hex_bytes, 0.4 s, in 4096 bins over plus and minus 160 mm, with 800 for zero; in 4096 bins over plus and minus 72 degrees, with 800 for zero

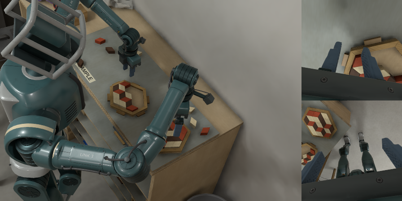R 179 1131 853, 0 100 0, -3 0 -100, 110. L 19 1452 1352, 0 100 1, 60 1 -80, 39. Base. Camera 1527, 6 77 63, 100 -8 0

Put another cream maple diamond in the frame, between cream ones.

800800800800800800000C414788247FF7F9791A4D800800800
